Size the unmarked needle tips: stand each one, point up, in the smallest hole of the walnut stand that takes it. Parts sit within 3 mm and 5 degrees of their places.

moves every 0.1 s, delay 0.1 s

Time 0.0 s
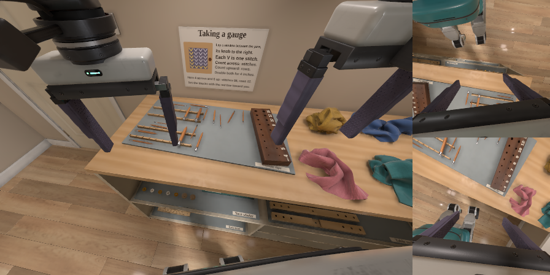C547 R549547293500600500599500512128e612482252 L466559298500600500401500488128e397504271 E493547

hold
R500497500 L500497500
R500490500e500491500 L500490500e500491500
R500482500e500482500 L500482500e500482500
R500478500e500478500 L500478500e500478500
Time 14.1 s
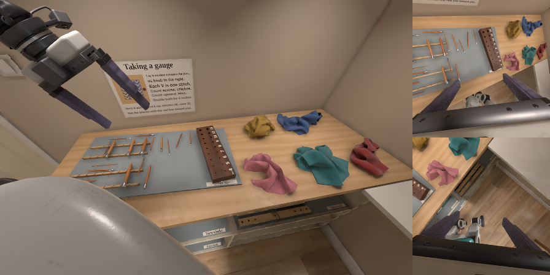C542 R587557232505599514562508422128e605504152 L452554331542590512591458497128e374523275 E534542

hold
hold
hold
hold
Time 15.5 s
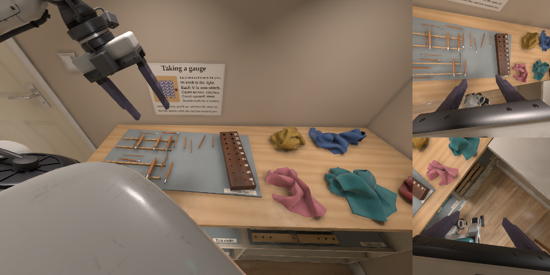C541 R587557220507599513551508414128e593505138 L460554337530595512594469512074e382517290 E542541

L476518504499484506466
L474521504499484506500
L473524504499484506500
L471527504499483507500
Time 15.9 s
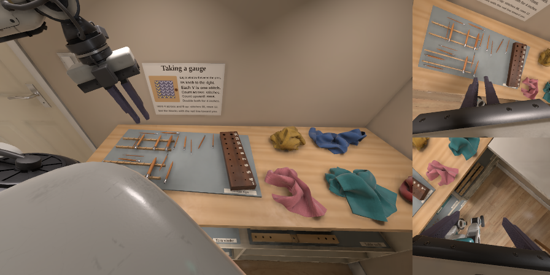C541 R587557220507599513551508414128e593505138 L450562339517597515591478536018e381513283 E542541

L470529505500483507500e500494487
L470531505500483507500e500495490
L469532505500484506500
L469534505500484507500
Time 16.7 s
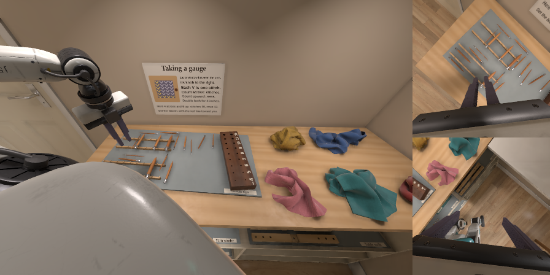C541 R587557220507599513551508414128e593505138 L423590343489598517563494577018e383507277 E542541

L472534505501484508500e503502520
L473533504502484508500e502506521
L475531504502484508500
L477529504502485509500
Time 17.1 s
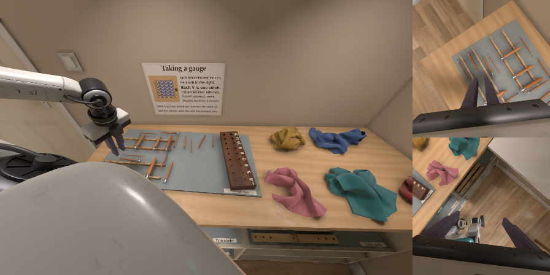C541 R587557220507599513551508414128e593505138 L411605345474596514543498590018e384507285 E542541

L480527503502485509500
L481525502502485509500
L484521502502485510500
L488518502502486510500
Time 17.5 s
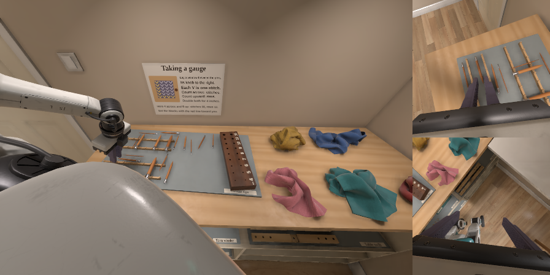C541 R587557220507599513551508414128e593505138 L403616347461592509524500597018e386513297 E542541

L493513501501492506500
L496508500
L496505500
L497504500
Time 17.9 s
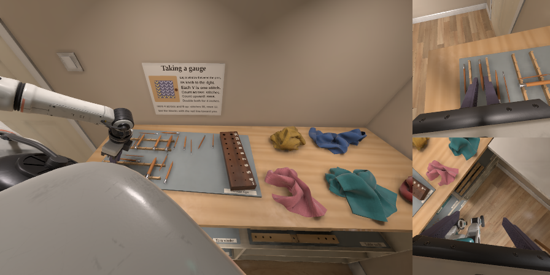C541 R587557220507599513551508414128e593505138 L398623347450587504508500600018e388518304 E542541

L499502500500500500500
hold
hold
L494510501
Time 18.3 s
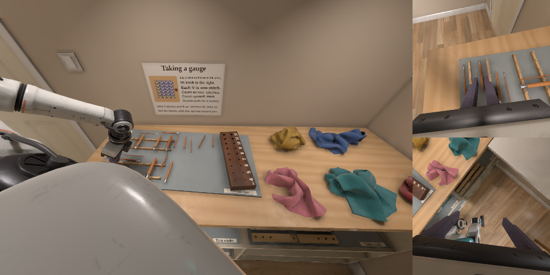C541 R587557220507599513551508414128e593505138 L397625347450587504508500600018e388519304 E542541

L489519502
L489520502
L491515501
L495509500
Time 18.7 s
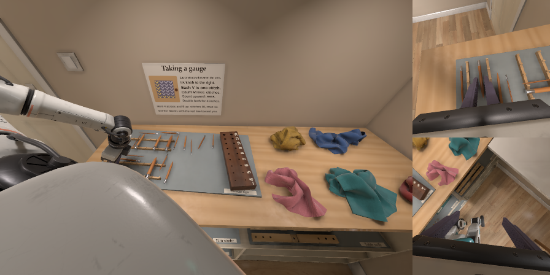C541 R587557220507599513551508414128e593505138 L393632348450587504508500600018e389520306 E542541

L498504500
hold
hold
L500500500500500500482
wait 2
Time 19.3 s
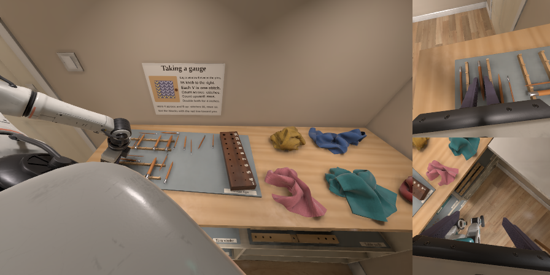C541 R587557220507599513551508414128e593505138 L392633348450587504508500600018e389521307 E542541

hold
hold
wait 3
L500497500
L501492500500500499500
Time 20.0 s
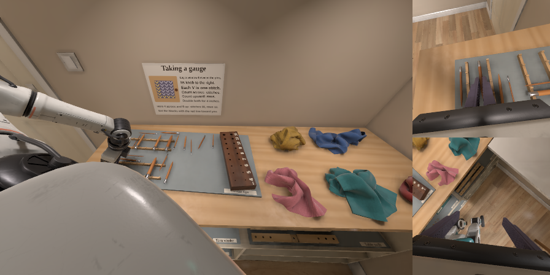C541 R587557220507599513551508414128e593505138 L392633348450587504508500600009e389521307 E542541

L505487501500500496500
L508484502499501493500
L511483503498501491500
L515484503498501489500
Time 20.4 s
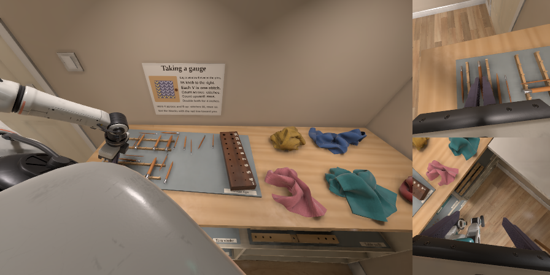C541 R587557220507599513551508414128e593505138 L394628348455589504509500600009e388517303 E542541

L519484504498501489500
L522484505498501490500
L525484506498501490500e496504494
L528485507498500490500
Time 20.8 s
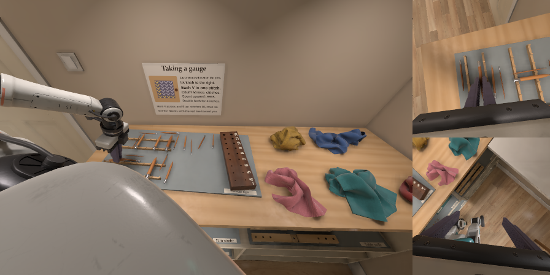C541 R587557220507599513551508414128e593505138 L402621350470595502510502599009e387514298 E542541

L531486507498500490500
L533486507498501489500
L536486508499501489500
L538487509499501490500
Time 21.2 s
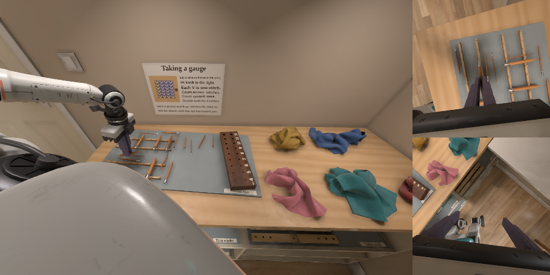C541 R587557220507599513551508414128e593505138 L415614353485599499512503599009e386517298 E542541

L539488509498501490500
L541488509498501489500
L542488510498501489500
L544489510498501490500
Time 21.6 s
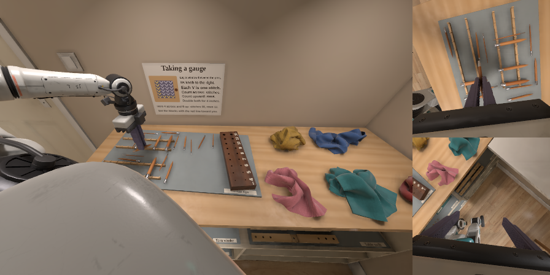C541 R587557220507599513551508414128e593505138 L433609357501600497514503599009e387521303 E542541

L545490510498501490500
L545490511499501490500
L546490511499500489500
L546491510499500489500
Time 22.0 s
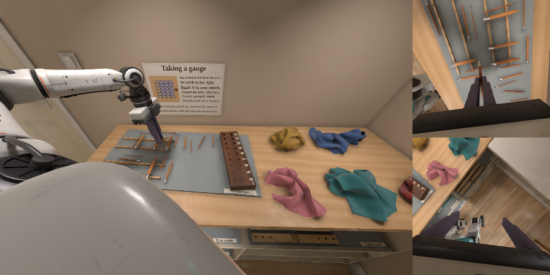C541 R587557220507599513551508414128e593505138 L452604362516599494516504599009e390529311 E542541

L546492510498501489500
L547493511498501490500
L547494511499501490500
L545494511499501489500
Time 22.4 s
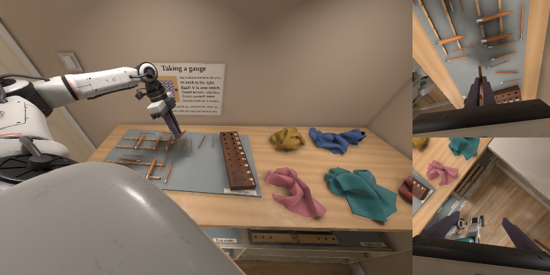C541 R587557220507599513551508414128e593505138 L473600366531594490517504598009e398538321 E542541

L544494511499501489500
L544496510499500490500
L543497510499500490500e521512514
L542497510499501489500
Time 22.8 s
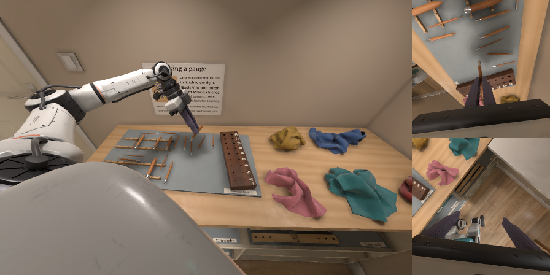C541 R587557220507599513551508414128e593505138 L493598371545588488519504598009e407547328 E542541

L540498509499501489500
L538500509499500489500
L536501509498500489500
L534501508498501490500
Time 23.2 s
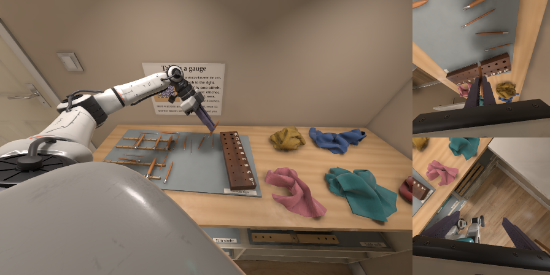C541 R587557220507599513551508414128e593505138 L510597375559579485521503598009e417552333 E542541

L532502507499501490500
L529503507499500490500
L526504506499500489500
L523505505499500489500
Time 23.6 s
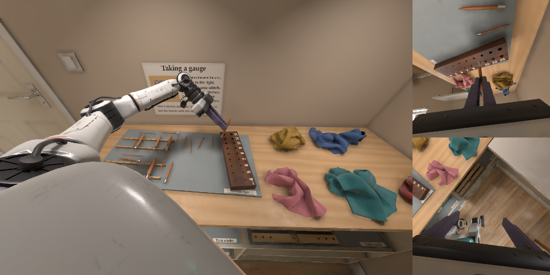C541 R587557220507599513551508414128e593505138 L525598378570569482523502597009e426558336 E542541

L520507504498500490500
L517507504498501490500
L513509503499501490500
L509509503499500492500
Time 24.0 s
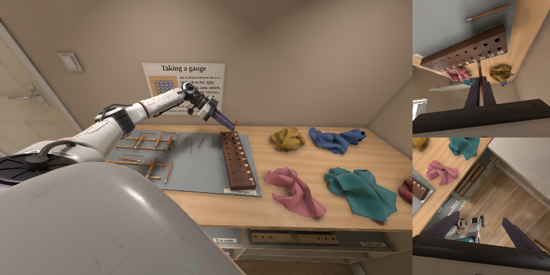C541 R587557220507599513551508414128e593505138 L534601380580557479524501597009e432564336 E542541

L505508502499500495500
L502507500
L501506499
L500504500
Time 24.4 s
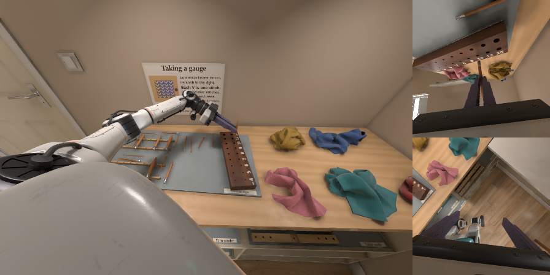C541 R587557220507599513551508414128e593505138 L536604381584549478525500597009e434568336 E542541

hold
L500501500
hold
hold
L500504499501500501500
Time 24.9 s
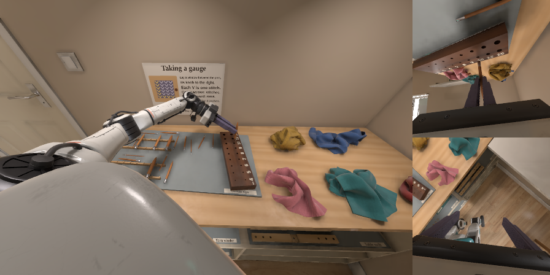C541 R587557220507599513551508414128e593505138 L537606381584550478525500597009e435568335 E542541

L500509499
L500509499
L500507499
L500507500
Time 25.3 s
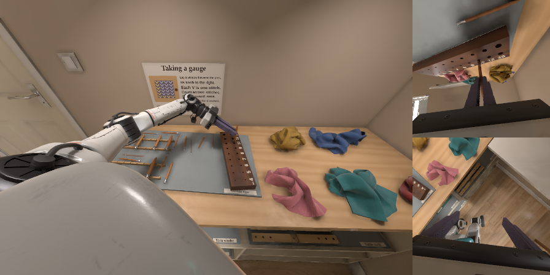C541 R587557220507599513551508414128e593505138 L537609380584550479525500597009e435569335 E542541

L500507500
L500505500
hold
hold
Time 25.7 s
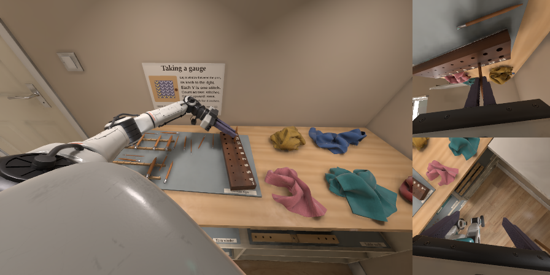C541 R587557220507599513551508414128e593505138 L537611380584550479525500597009e435570335 E542541

L500506500
L500512500
L500512500
L500508500500500500511
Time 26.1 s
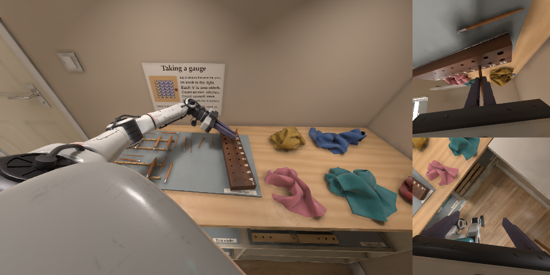C541 R587557220507599513551508414128e593505138 L537614380584550479525500597009e436571335 E542541

hold
hold
hold
hold
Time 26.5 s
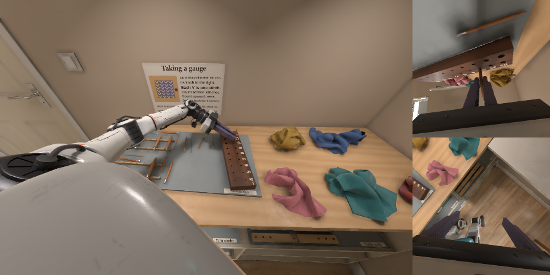C541 R587557220507599513551508414128e593505138 L537616380584550479525499597020e437572334 E542541

hold
hold
hold
L495497502
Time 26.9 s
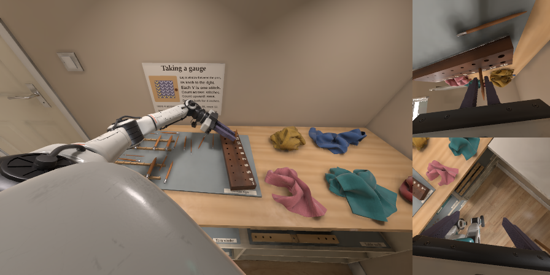C541 R587557220507599513551508414128e593505138 L537616380584550479525499597020e436572334 E542541

L489494503
L483490504
L481488505
L485490504502502501500
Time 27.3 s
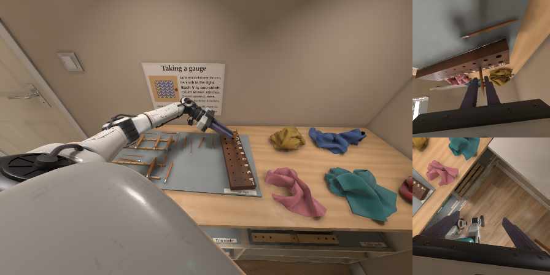C541 R587557220507599513551508414128e593505138 L531613382584551479525499597020e433570334 E542541

L491493502504504503500
L490493501507506506500
L486492502510509507500
L482493502512511508500
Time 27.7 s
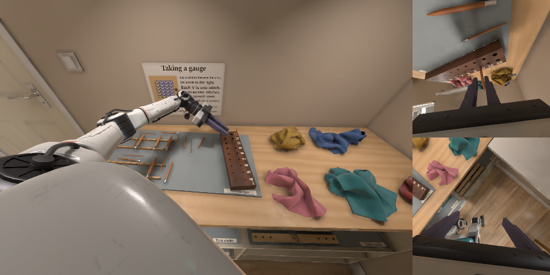C541 R587557220507599513551508414128e593505138 L526609383579557477532493594020e431566335 E542541

L478495503512511508500
L475496503511511507500
L473497503511511507500
L471498503511512507500
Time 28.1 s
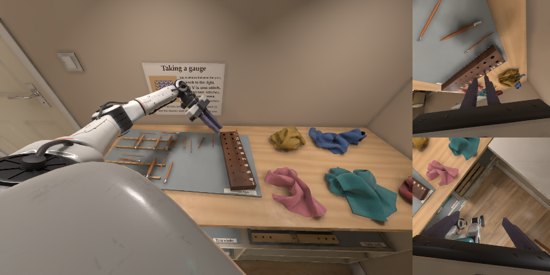C541 R587557220507599513551508414128e593505138 L516607384568570476549482585020e430561337 E542541

L469500503510513506500
L467502504510513506500
L466503504510513506500
L465504503509513506500
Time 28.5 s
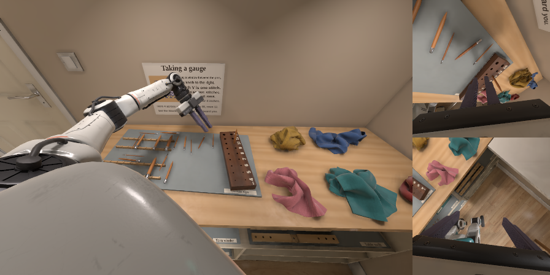C541 R587557220507599513551508414128e593505138 L504607386558578477564475573020e427557337 E542541

L465505503509513506500
L465505503509514506500
L466506503508514506500
L467508503507514507500
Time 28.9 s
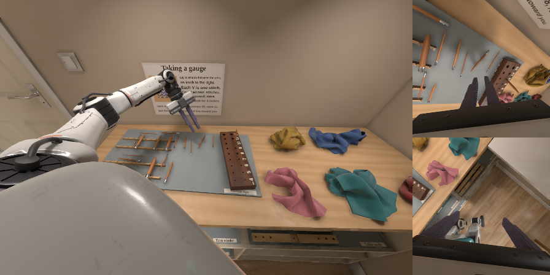C541 R587557220507599513551508414128e593505138 L486609387544587478581472551020e422554336 E542541

L468509503507515507500
L469509502506515507500
L470510502505514508500
L473511502505514508500
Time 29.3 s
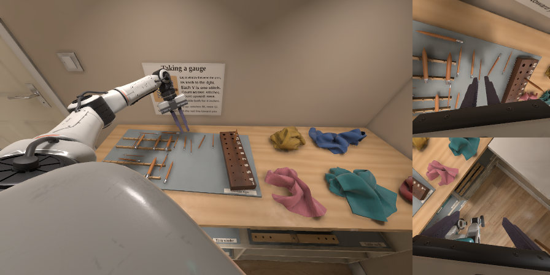C541 R587557220507599513551508414128e593505138 L474612388532592478592476532020e420552335 E542541

L476511501505515508500
L479511501504514509500
L482512501504514510500
L486512500504514510500
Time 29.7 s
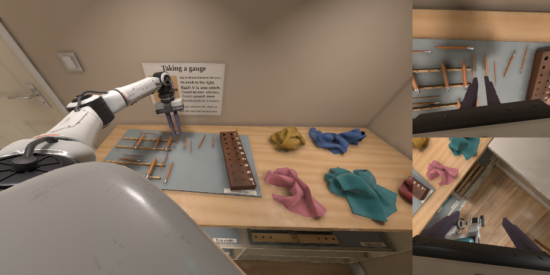C541 R587557220507599513551508414128e593505138 L463617389515597480599487509020e420552335 E542541

L490512499503512510500
L494510499501507507500
L498507499
L498506500
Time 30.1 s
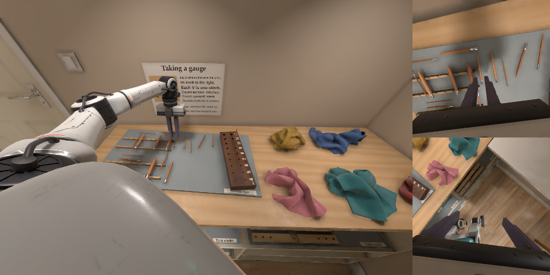C541 R587557220507599513551508414128e593505138 L458623388498598482600500492020e421553335 E542541

L499505500
hold
hold
hold
L499511498
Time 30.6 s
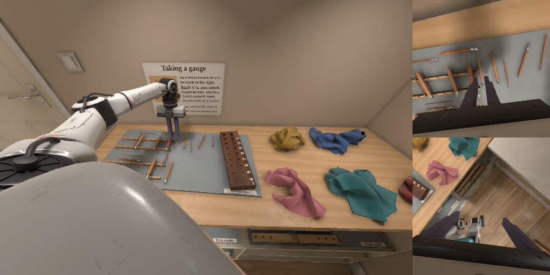C541 R587557220507599513551508414128e593505138 L458624388498598482600500492020e421554335 E542541

L499522497
L499523496
L500517497
L500510498501500500500
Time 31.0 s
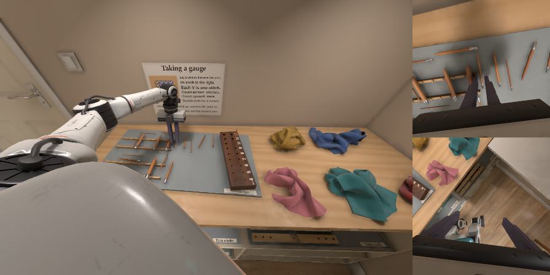C541 R587557220507599513551508414128e593505138 L457631387498598482600500492020e421556335 E542541

L500506499
hold
hold
L500500500500500500480
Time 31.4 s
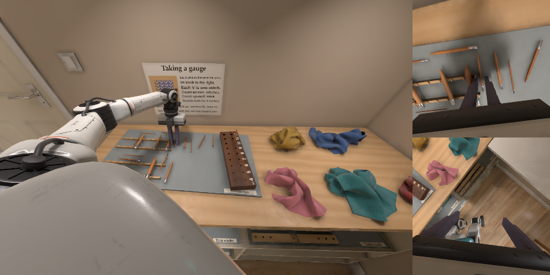C541 R587557220507599513551508414128e593505138 L457634387498599483600500492020e421556334 E542541

hold
hold
hold
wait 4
L500495500
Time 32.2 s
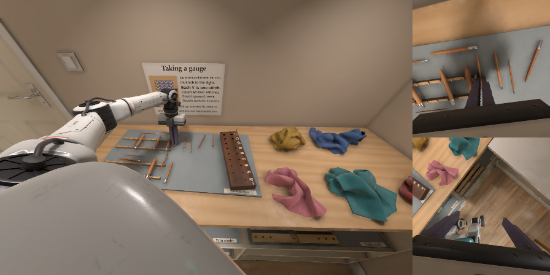C541 R587557220507599513551508414128e593505138 L457634387498599483600500492006e421556334 E542541

L501490500500501499500
L504485499503504495500
L507481498506508491500
L510480496508510489500
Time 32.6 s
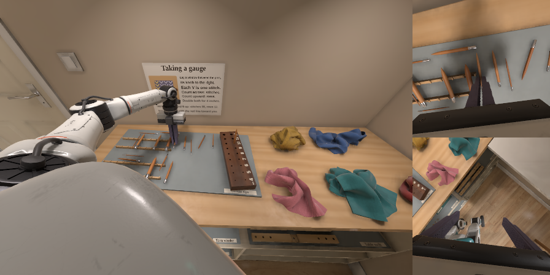C541 R587557220507599513551508414128e593505138 L458630387501599485599497489006e418555333 E542541

L513480494508511488500
L516481493508511488500
L518482493508511488500
L521483492507511488500
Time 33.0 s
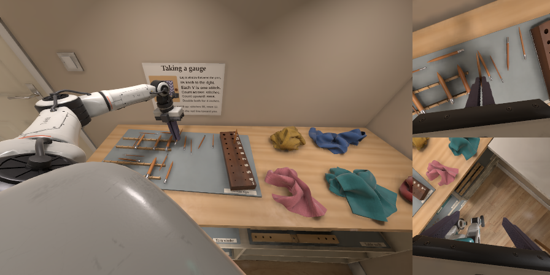C541 R587557220507599513551508414128e593505138 L464622384516599497595484472006e407548328 E542541

L523483491507511487500
L525484490508511488500
L527485489508511488500
L528487488508511488500
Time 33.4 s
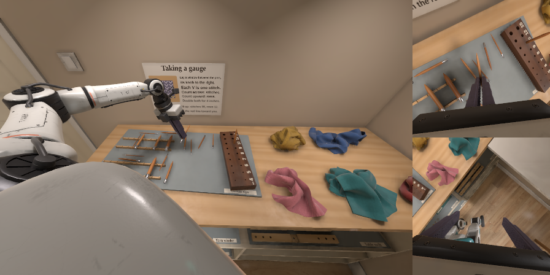C541 R587557220507599513551508414128e593505138 L474614380534594504584472454006e400542323 E542541

L529488488508511488500
L530488488508511488500
L531489487508511488500
L532490487508511487500
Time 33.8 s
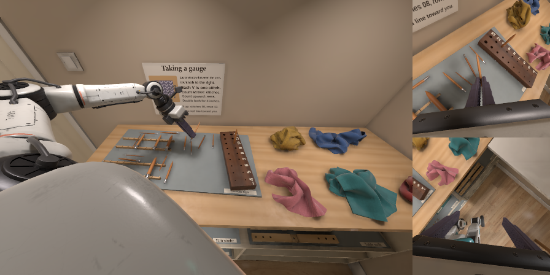C541 R587557220507599513551508414128e593505138 L486609375551586508569465437006e397538320 E542541

L532491487509511487500
L532492487509511488500
L532493487508512488500
L532495487508512488500
